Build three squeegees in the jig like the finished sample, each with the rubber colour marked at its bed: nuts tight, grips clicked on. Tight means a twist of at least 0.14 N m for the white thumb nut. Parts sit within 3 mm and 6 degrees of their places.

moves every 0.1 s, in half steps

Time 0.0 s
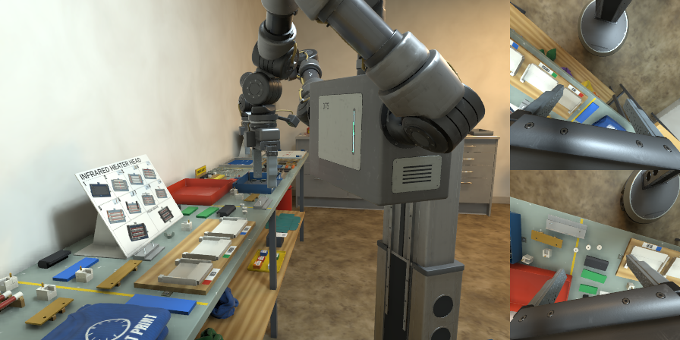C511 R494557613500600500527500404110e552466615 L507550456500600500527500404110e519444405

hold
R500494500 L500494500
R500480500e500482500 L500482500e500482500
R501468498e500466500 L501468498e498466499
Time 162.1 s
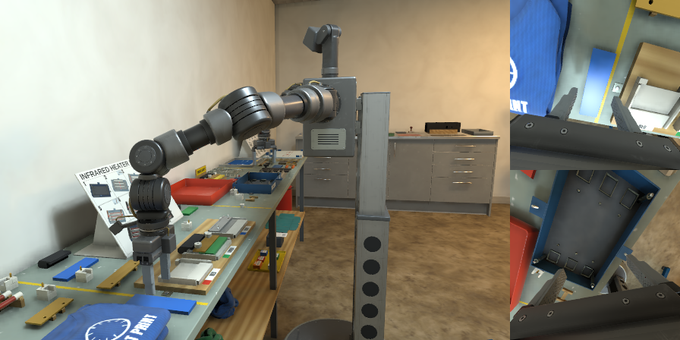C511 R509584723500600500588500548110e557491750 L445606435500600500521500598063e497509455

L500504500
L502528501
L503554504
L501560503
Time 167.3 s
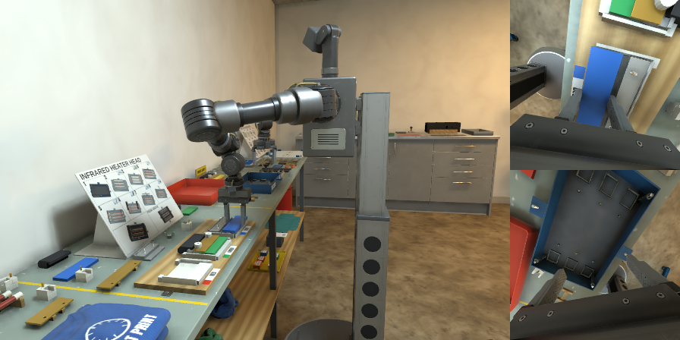C511 R509584723500600500588500547110e557491750 L481610551500600500403500522046e464515499

L500510500500500500504
hold
hold
L498500499499500502500
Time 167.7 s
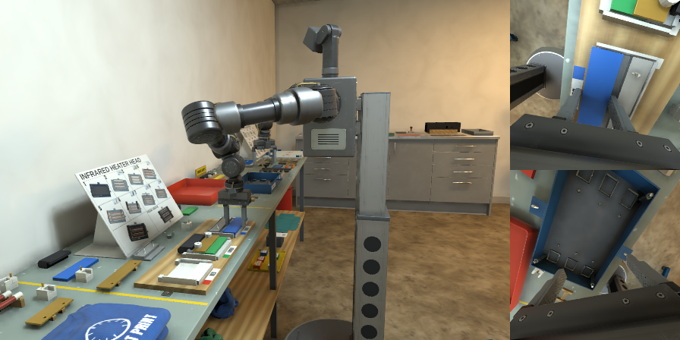C511 R509584723500600500588500547110e557491750 L481611551500600500403500522050e464516499

L499496502503500512500
L499490502506500525500
L495490502506500525500
L489494504504500515500
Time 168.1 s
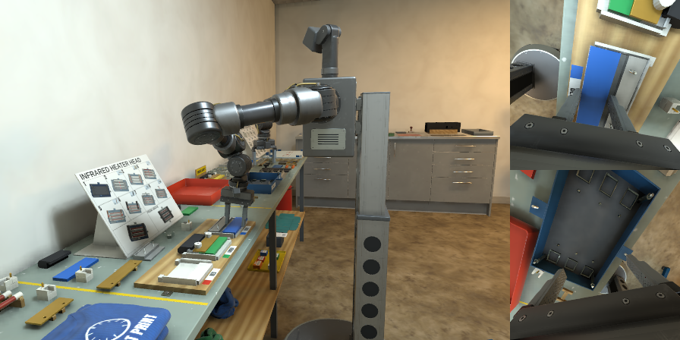C511 R509584723500600500588500547110e557491750 L480610552487599503403487522050e463516500

L482498505501500507500
L480500504500500504500
L486500502
hold
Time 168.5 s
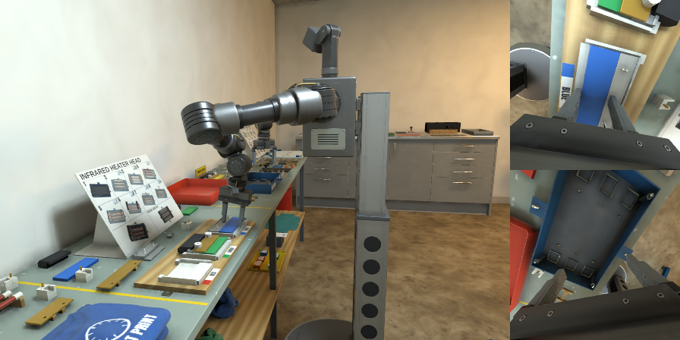C511 R509585723500600500588500548110e557491750 L477610552484599503404483522050e463516501

L503498499
L505498498
hold
hold
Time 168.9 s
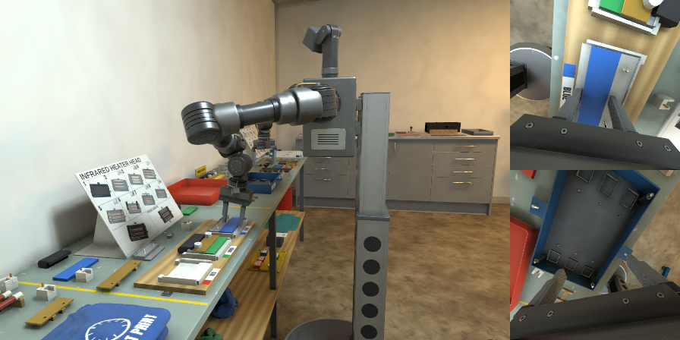C511 R509584723500600500588500547110e557491750 L478609552483599504404483522050e463516501

hold
L502466501500498500500e493464510
L503432495500494500505e490426511
L502422463500490500500e508418468
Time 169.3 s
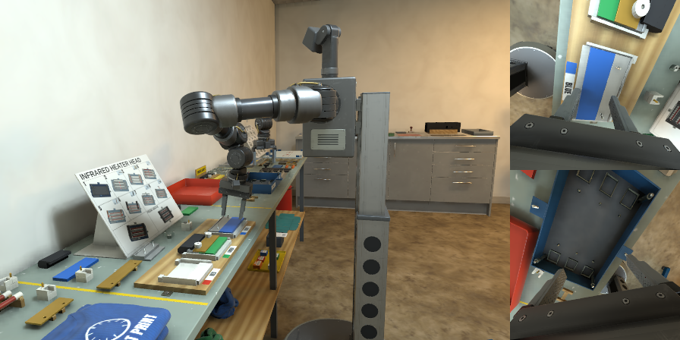C511 R509585723500600500588500547110e557491750 L478601551483598503403483520055e462509502

L503438424499488497500e537438411
L500464387500488496500e568466362
L501488368501488494500
L499498362500490496500
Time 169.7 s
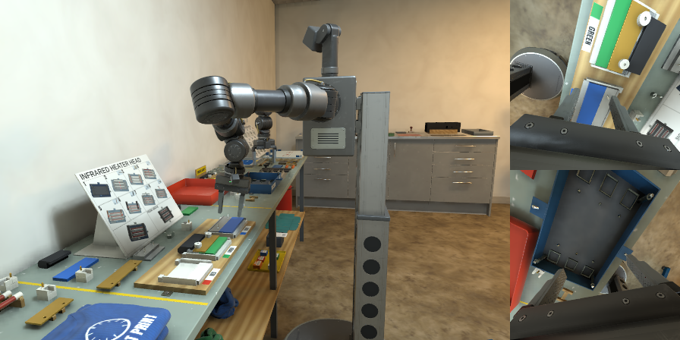C511 R509584723500600500588500548110e557490750 L478594528486599502402486511055e475501477

L500502363498490495500
L500498369498492495500
L500498369500490496500
L501500366500490496500
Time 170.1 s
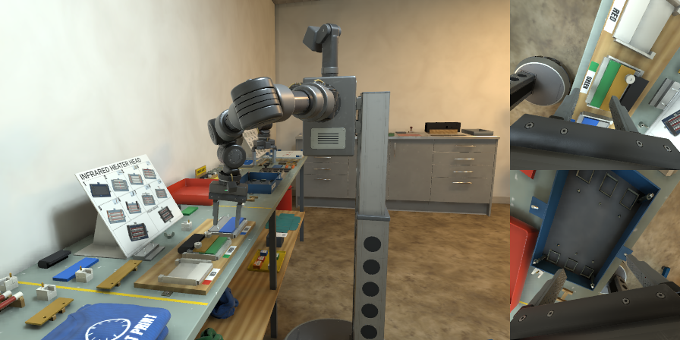C511 R509585723500600500588500547110e557491750 L478594501489599501401489505055e504504451

L500500363498490495500
L500500363498492495500
L499500367497492496500e595520472
L499500367499490497500e580522480
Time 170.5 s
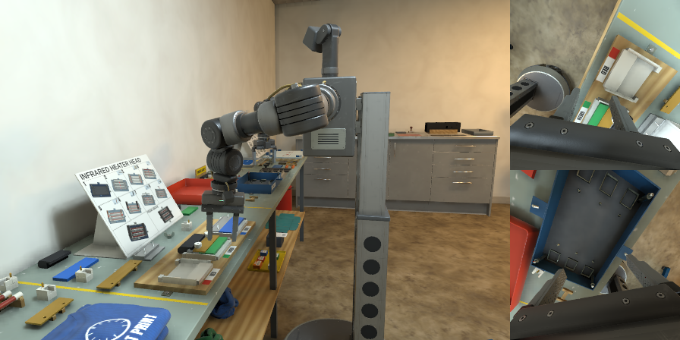C511 R509584723500600500588500547110e557491750 L478594473493600500400493498055e528507441

L500498369500490496500
L500498365498490495500
L500500363498492495500
L500500365498492495500
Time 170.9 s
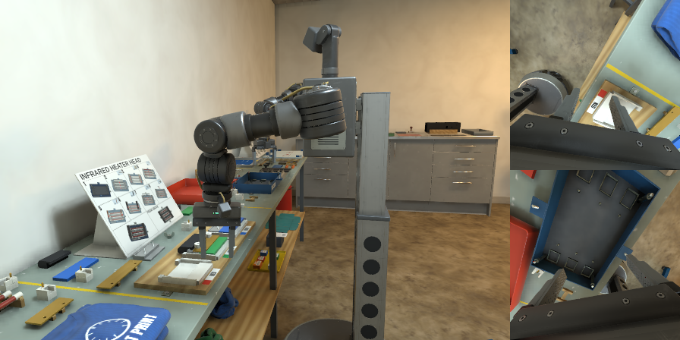C511 R509584723500600500588500547110e557491750 L478594445496600501400496492055e537509439

L498500369498490495500
L496500377497492496500
L497500386497492496500
L496498414
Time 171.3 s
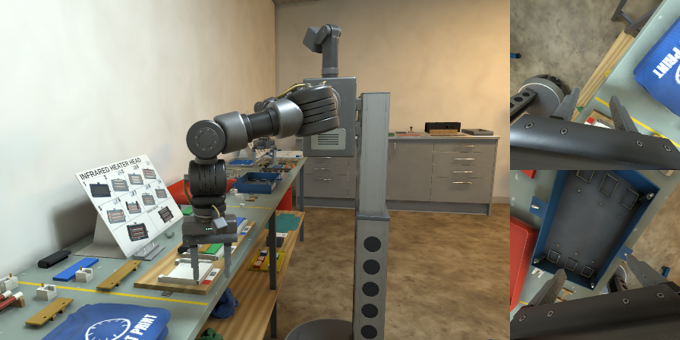C511 R509584723500600500588500547110e557491750 L478594421499600501401499486055e534508439

L495498445498496499500
L497500474
L497500492
L497498501498500499500
